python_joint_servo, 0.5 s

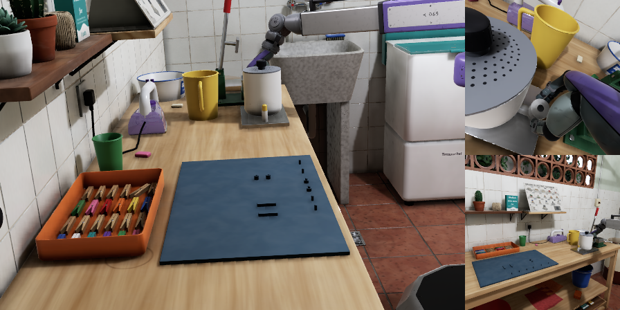R joints 67 85 254 26 -69 -31, 435 -664 76, 0 31 -95, 80 -57 -18, 33, tips 14 22 122, 24 70 123, 7 71 122, -9 30 76, -18 32 68. Torso joints 687. Base. Camera 1528 1010 513, -47 -82 -32, -86 51 -6
arm.servo_j([1.169, 1.485, 0.254, 0.452, -1.211, -0.550])
arm.gripper.move(0.033)
arm.move_thumb(0.014, 0.022, 0.122)
arm.move_index(0.024, 0.070, 0.123)
arm.move_middle(0.007, 0.071, 0.122)
arm.move_ring(-0.009, 0.030, 0.076)
arm.move_little(-0.018, 0.032, 0.068)
torso.move(0.687)
base.move(0.000, 0.000, 0.000)

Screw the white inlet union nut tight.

arm.servo_j([1.171, 1.491, 0.312, 0.533, -1.502, -1.073])
arm.gripper.move(0.031)
arm.move_thumb(0.013, 0.024, 0.122)
arm.move_middle(0.007, 0.069, 0.121)
